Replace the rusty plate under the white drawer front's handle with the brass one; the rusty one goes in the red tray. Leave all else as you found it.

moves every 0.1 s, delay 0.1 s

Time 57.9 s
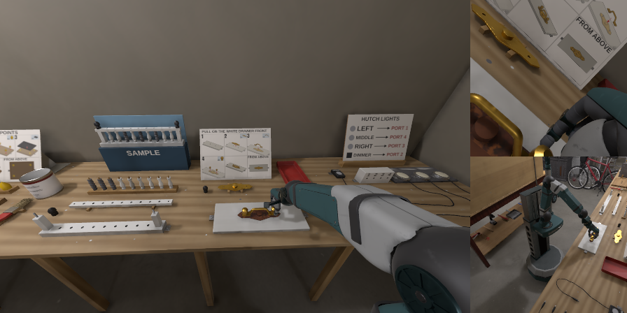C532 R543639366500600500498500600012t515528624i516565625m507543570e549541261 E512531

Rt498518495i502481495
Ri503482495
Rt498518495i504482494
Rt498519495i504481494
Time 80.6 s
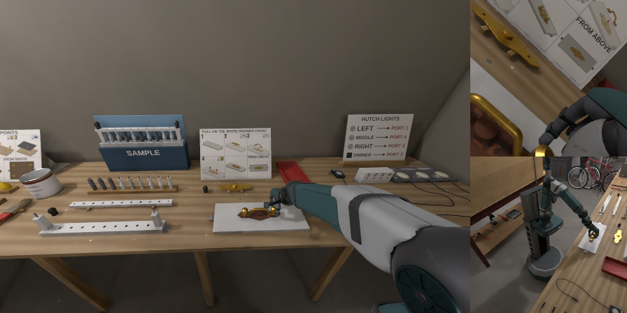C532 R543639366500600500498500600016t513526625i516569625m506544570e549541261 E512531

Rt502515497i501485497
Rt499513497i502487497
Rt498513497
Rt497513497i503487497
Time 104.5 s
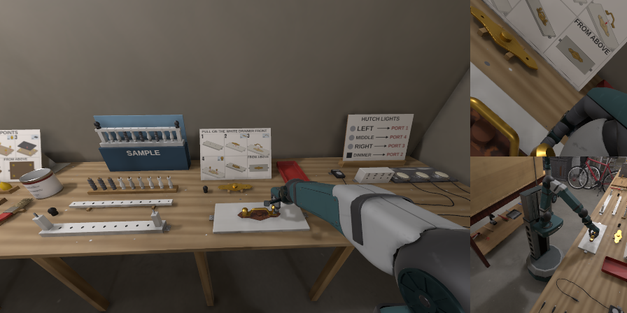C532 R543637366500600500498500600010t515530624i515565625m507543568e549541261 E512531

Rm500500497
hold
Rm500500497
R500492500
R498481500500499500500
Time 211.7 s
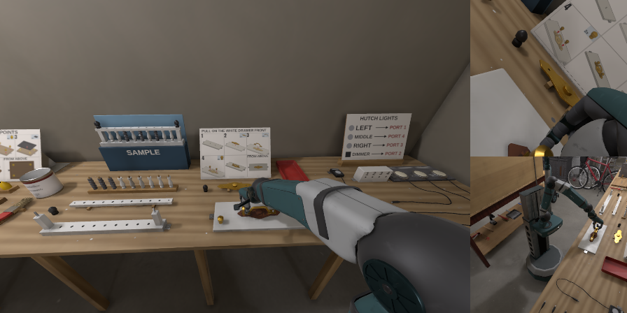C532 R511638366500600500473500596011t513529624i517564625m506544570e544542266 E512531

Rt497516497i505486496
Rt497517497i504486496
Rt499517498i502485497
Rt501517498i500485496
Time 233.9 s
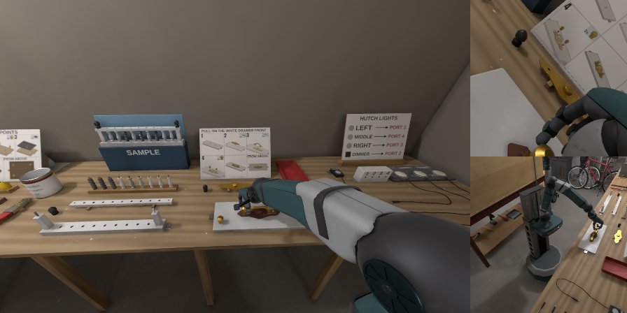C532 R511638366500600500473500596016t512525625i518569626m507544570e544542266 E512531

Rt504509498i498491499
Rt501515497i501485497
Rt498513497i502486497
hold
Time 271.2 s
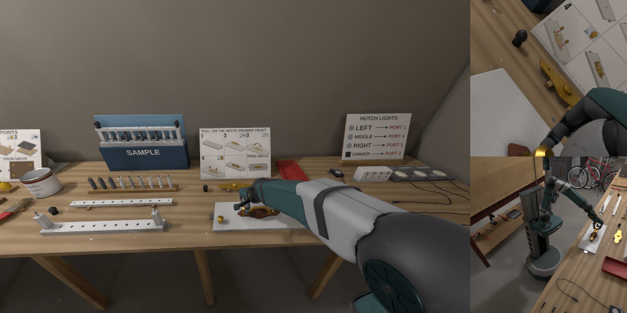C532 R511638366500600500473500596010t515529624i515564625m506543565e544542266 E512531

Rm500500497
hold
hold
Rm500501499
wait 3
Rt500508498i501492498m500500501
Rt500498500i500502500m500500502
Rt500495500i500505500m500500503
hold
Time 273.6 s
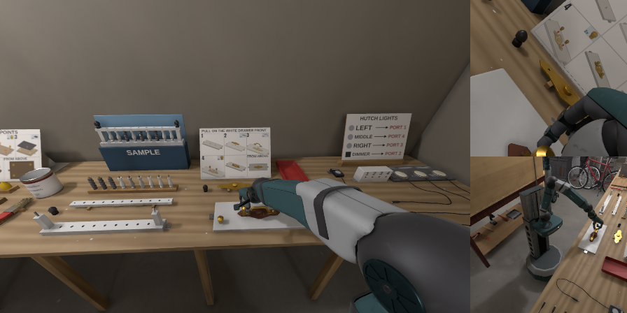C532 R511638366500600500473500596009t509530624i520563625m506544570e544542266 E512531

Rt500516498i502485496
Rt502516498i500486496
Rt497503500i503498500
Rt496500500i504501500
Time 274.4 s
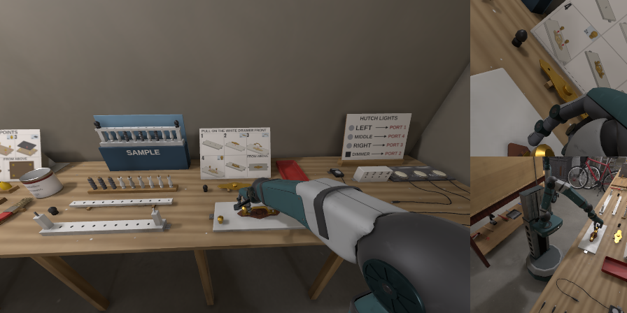C532 R511638366500600500473500596007t499531624i531562625m506544570e544542266 E512531

Rt515493500i486506500
Rt511498500i489501500
Rt506506499i495494499
Rt503513498i500487498
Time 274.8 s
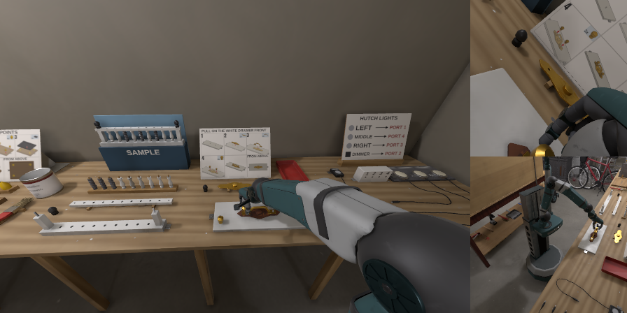C532 R511638366500600500473500596016t514525625i516568625m506544570e544542266 E512531

Rt502515497i502485497
Rt498512497
Rt498512497
Rt497513497i503487496
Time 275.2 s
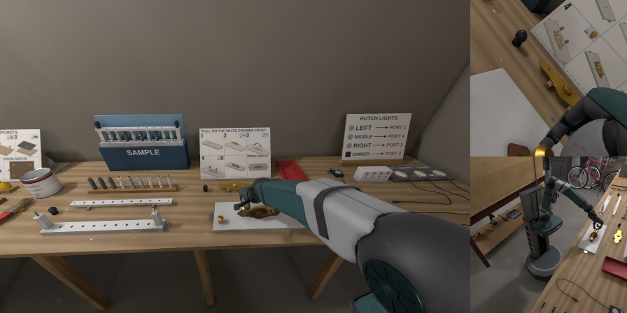C532 R511638366500600500473500596010t513529624i516564626m506544570e544542266 E512531

Rt498513497i504487496
Rt498514497
Rt499515497i503486496
Rt500515497i502486496
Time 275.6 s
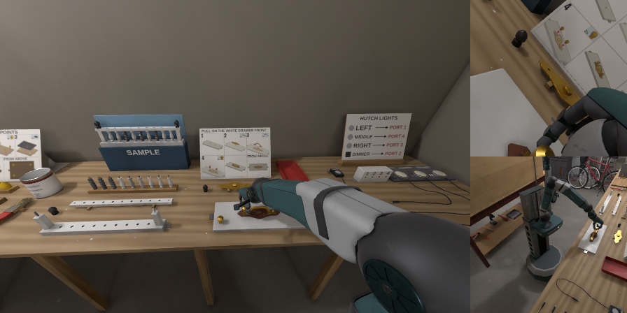C532 R511638366500600500473500596009t508530624i520563626m506544570e544542266 E512531

hold
Rt502515498i500487496
Rt498500500i503501500
Rt497497500i504503500
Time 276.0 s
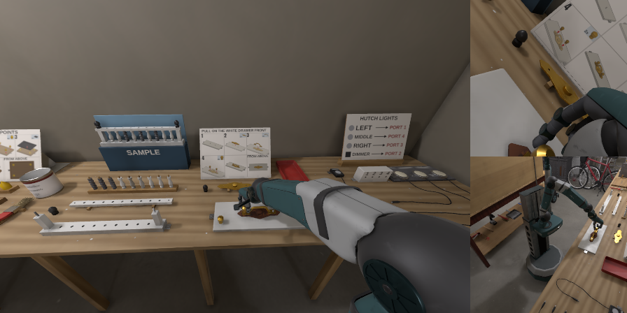C532 R511638366500600500473500596005t504532624i525560625m506544570e544542266 E512531

Rt498496500i502505500
Rt503495500i498505500
Rt508494500i492505500
Rt512495500i489504500
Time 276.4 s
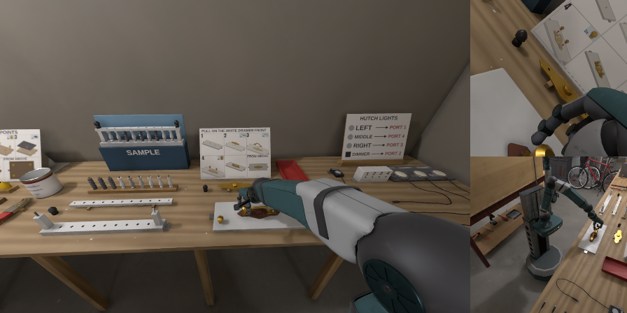C532 R511638366500600500473500596012t503528624i527566625m506544570e544542266 E512531

Rt510498500i490501500
Rt506504499i494496499
Rt503511498i498489498
Rt502515497i501486497
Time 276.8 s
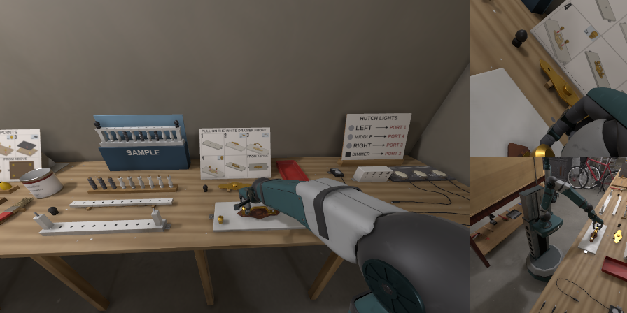C532 R511638366500600500473500596014t514527624i515567625m506544570e544542266 E512531

Rt499513498i502487497
hold
hold
Rt499512497i502487497
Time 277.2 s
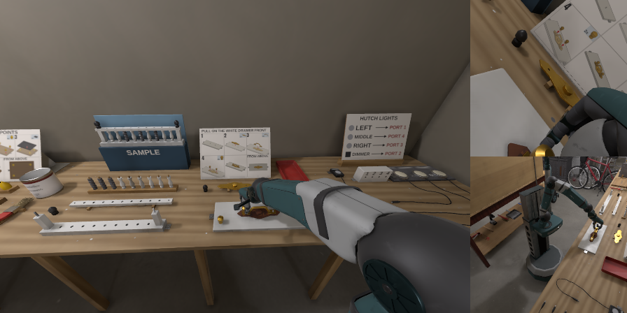C532 R511638366500600500473500596010t513529624i516565625m506544570e544542266 E512531

hold
Ri503487497
Ri503487496
Rt500513497
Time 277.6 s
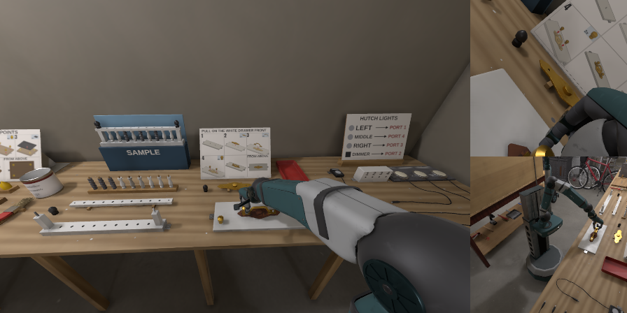C532 R511638366500600500473500596010t511529624i517564626m506544570e544542266 E512531

hold
Rt504511498i500490497
Rt503504499i500497498
Rt501497500i500504500
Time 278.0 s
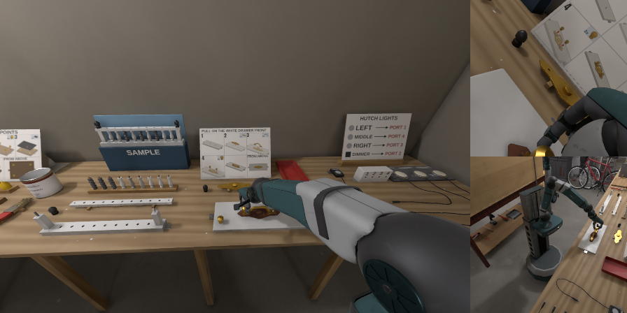C532 R511638366500600500473500596010t510529624i518564626m506544570e544542266 E512531

Rt501495500i501505500
Rt501496500i499504500
Rt503497500i498502500
Rt504499500i497501500
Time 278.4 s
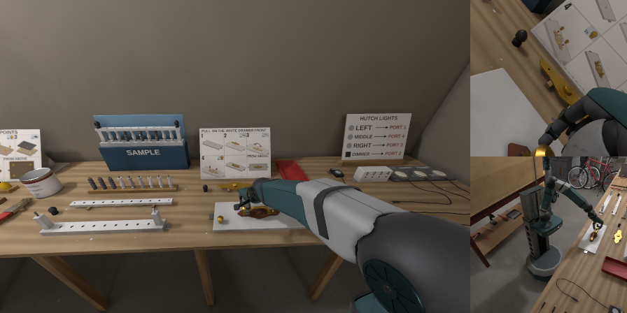C532 R511638366500600500473500596017t512525624i518569625m506544570e544542266 E512531

Ri497500500
Rt499500500i501500500m500500501
Rt499500500i499500500m500500502
Rt501500500
Rt501506500i498496500m500500504
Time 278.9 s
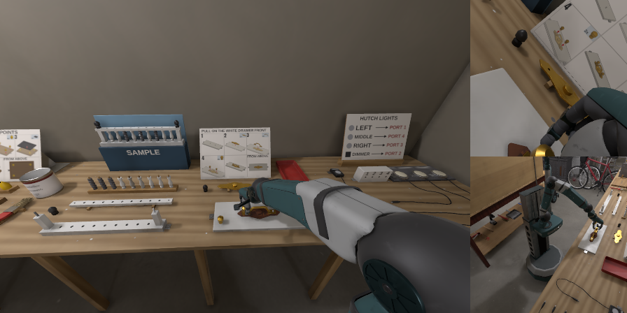C532 R511638366500600500473500596018t514524624i516569625m506544571e544542266 E512531

Rt501506500
Ri500495500
Rt501500500
Rt501504499i501495499
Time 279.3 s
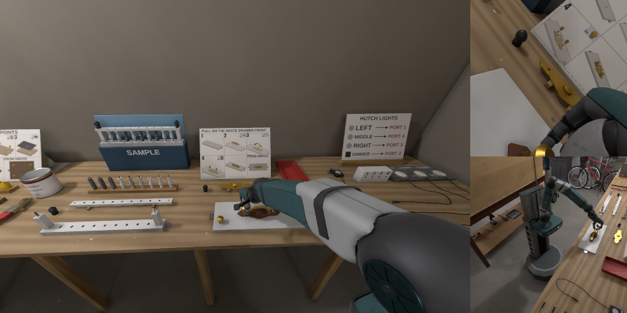C532 R511638366500600500473500596012t515528625i515566626m506544574e544542266 E512531

Rt501509497i502491497m500500497
Rt501513496i502488496
R500497500m500500497
R500495500i501489497m500500497
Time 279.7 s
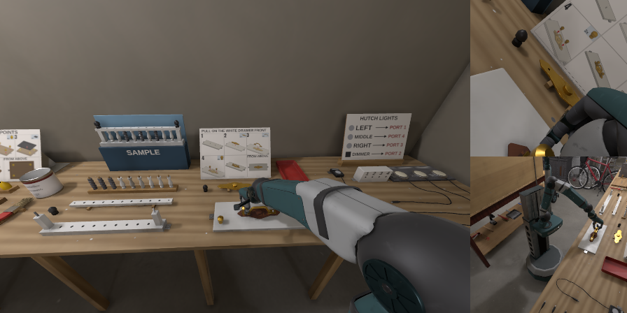C532 R511638366500600500473500596011t516529624i516565625m507544571e544542266 E512531

R500494500m500500497
R500495500m500500497
hold
Rm500500497
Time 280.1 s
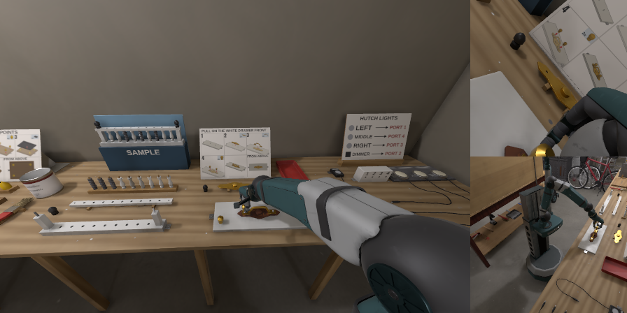C532 R511636366500600500473500596010t516529624i515565625m507544568e544542265 E512531

hold
hold
R495496495500498500500m500500497
R487493490500496500500
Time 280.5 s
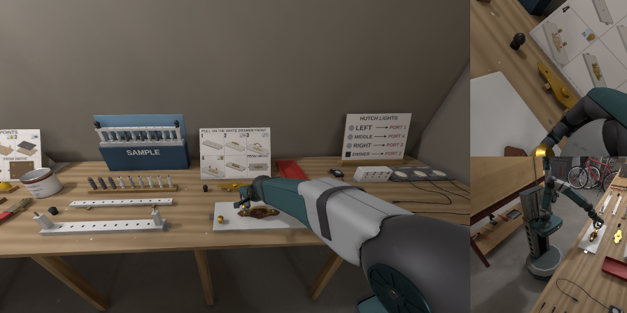C532 R510636366500600500471500596010t516529624i515565625m507544565e544541264 E512531

R477494482500493500500
R470499476500491500500t500511497m500501498
R472506477500492500500
R478513483500494501500
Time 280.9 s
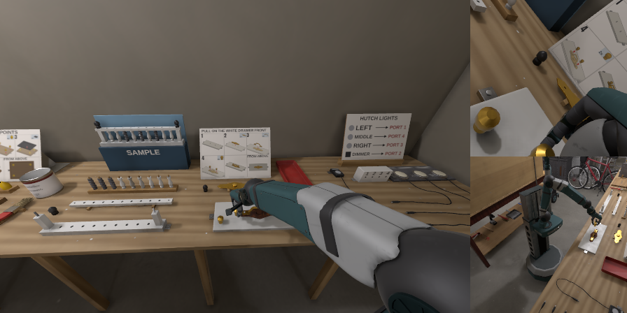C532 R500635357501600500461500592011t515529624i515565625m507545563e544541260 E512531

R487517490
R494517496
R497510499
hold
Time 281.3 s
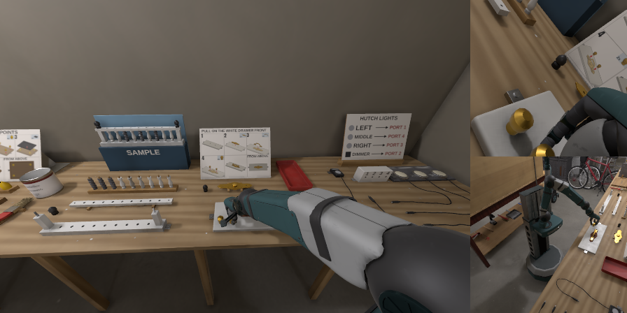C532 R497642355500600500459500591011t515529624i515565625m507545562e543541262 E512531

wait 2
Rt500508498i501491498
Rt500503499i500497499
Rt500499500i500501500
Rt500497500i500503500
Rt500496500i500504500
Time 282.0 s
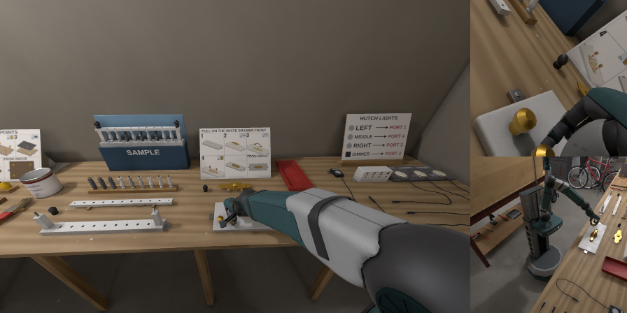C532 R496642355500600500459500591013t515528624i515566625m507545562e543541262 E512531

hold
Rm500499502
Rt500498500i500501500m500498507
R501498500t500495500i500504500m500499508
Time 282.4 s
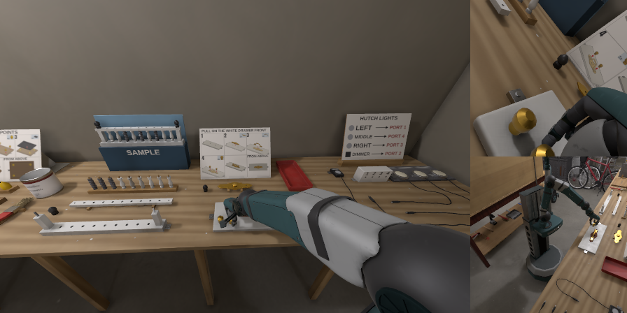C532 R496642355500600500459500591018t515524624i515570625m507545563e543541262 E512531

R502487499501500500500i500504500m500499507
R505474499503501501500m499500506
R510471499506502502500i500502500
R513475499507503503500
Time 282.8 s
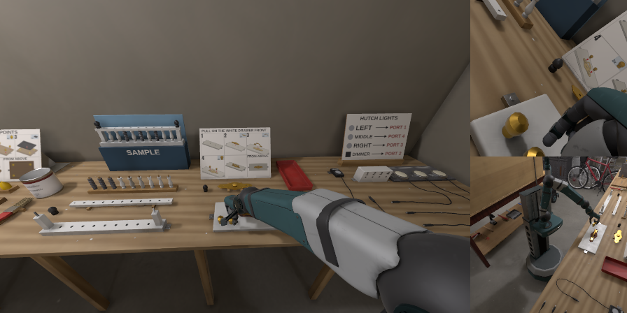C532 R498634355498600504460496591023t515520624i515574625m506543572e546540256 E512531

R510486500505502502500
R504495500
hold
hold
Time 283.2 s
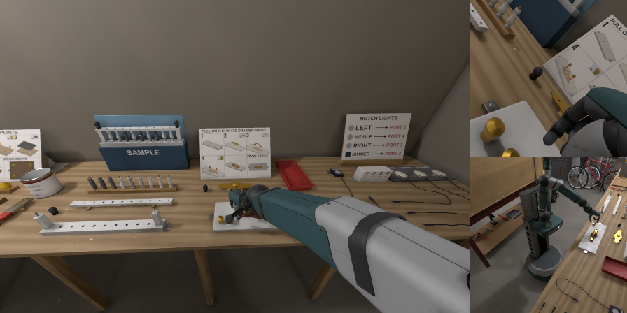C532 R501629355496599510462490592024t515520624i515575625m506543574e548540252 E512531

hold
Rt500496501i500504501m500500505
Rt500487502i501515502m499505523
Rt500476501i504523501m498527544
Rt501473499i504522499m499552546
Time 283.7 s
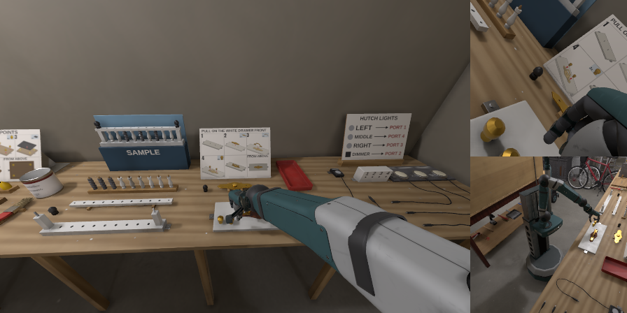C532 R501629355496599510462490592037t514512625i515585627m505544587e548540252 E512531

Rt501480497i504517497m499553529
Ri503509498m499537510
Rm500520500
hold
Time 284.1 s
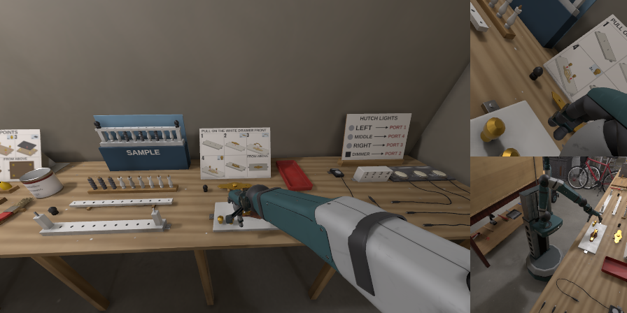C532 R501629355496599509462490592096t515489623i520605625m504599626e548540252 E512531

Rt500503501i500498501m500500499
R506500502502502501500t500517501i500484501m500490499
R512500504505504503500
R517500505507505504500m500488500
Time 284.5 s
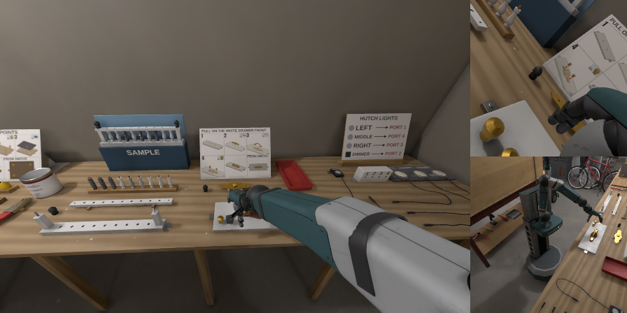C532 R503629355495599512464487592085t515497625i521596626m504599625e548540251 E512531

R519500505508505504500t500511499i500490499m500488500
R519501505508506504500t500514500i500488500m500488500
R519501505508506503500t500515500i500487500m500488500
R520500506508505503500t500513500i500488500m500488500
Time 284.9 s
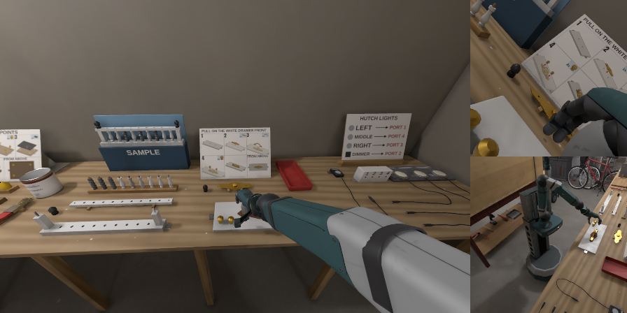C532 R510630358491597524473475593055t515513624i521581625m504584625e549540248 E512531

R520501506508506503500t500509500i500490500m500488500
R520502505508506503500t500501500i500495500m500493500
R519501505508505503500t500501500i500497500m500495500
R519501506508505503500t500499500m500499500
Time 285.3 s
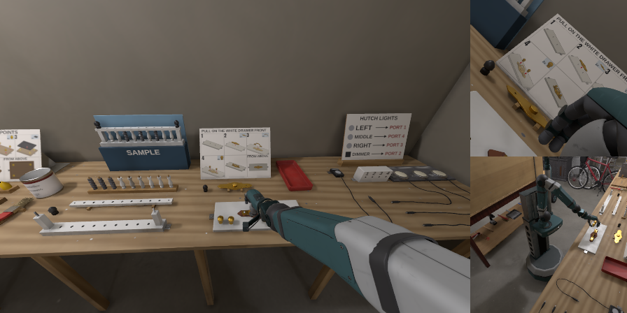C532 R518630361488593536482463591034t515522624i521570625m504572625e549540247 E512531

R519501506508505503500t500504500i500497500m500499500
R519501505508505502500t500499500i501500500
R518501505507505502500t500504500i500497500m500498500
R512501503505503501500t500501500i500499500m500499500
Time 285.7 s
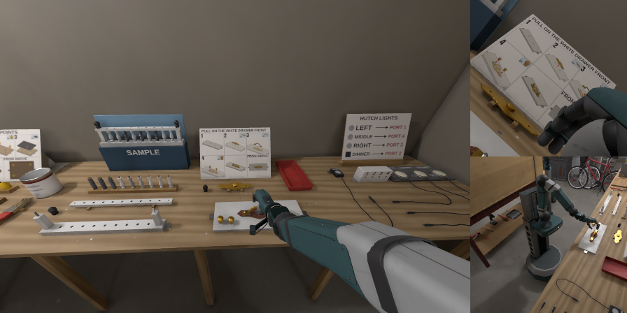C532 R525630363488587547490451587032t515523624i521569625m504571625e549540249 E512531

Rt500505499i500497499m500499499
R502500500t499500500i500502500m500499500
Rt500499500
hold
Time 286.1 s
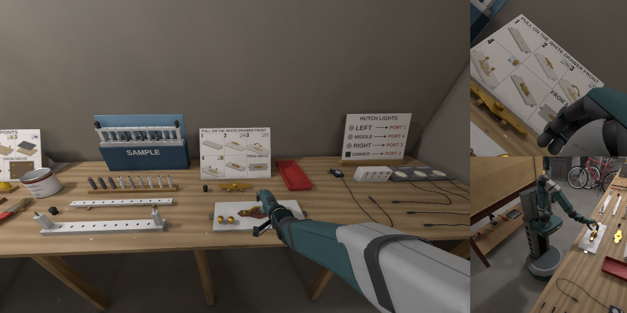C532 R527630364488586550492449585029t515525624i521568625m504569625e549540250 E512531

hold
R500507503t500504500i500496500m500495500
R499514505500500501500
R499516505i500495500
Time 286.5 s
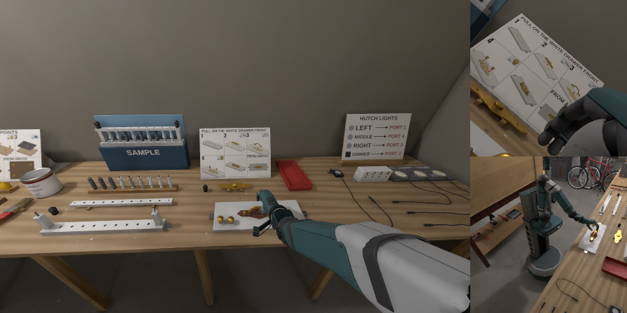C532 R527632365488586550492449586026t515526624i521568625m504567625e549540254 E512531

R499514504t500501500i500499500m500499500
R500509502t500505499i500497499m500498499
Rt500501500i500499500m500499500
Rt500505499i500496499m500498499
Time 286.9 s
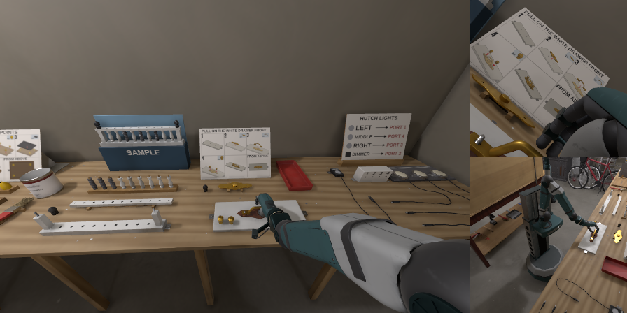C532 R527637366488586550493449586019t515530624i521564625m504564625e548540258 E512531

R500500500t500501501i500498501m500497501
Rt500502501i500497501m500496501
Rt500502501i500497501
Rt500504500i500494500m500495500
